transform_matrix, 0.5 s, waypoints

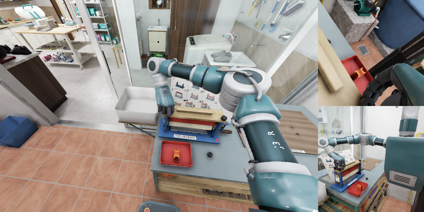R 503 23 201, 0 1 -100, -89 -45 -1, 21, tips 15 26 124, 24 62 126, 7 62 126, -10 40 66, -21 39 59. Base. Camera 134 10 623, 69 10 -72, 14 -99 0
matrix: 0.452 -0.892 0.001 0.503 -0.892 -0.452 0.011 0.023 -0.010 -0.006 -1.000 0.201; gripper: 0.021; thumb: 0.015 0.026 0.124; index: 0.024 0.062 0.126; middle: 0.007 0.062 0.126; ring: -0.010 0.040 0.066; little: -0.021 0.039 0.059
base: 0.000 0.000 0.000

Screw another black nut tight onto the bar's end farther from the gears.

matrix: -0.298 -0.955 0.005 0.503 -0.954 0.298 0.007 0.025 -0.008 -0.003 -1.000 0.200; gripper: 0.003; thumb: 0.017 0.040 0.122; index: 0.023 0.055 0.124; middle: 0.006 0.057 0.123; ring: -0.010 0.040 0.060; little: -0.020 0.040 0.056
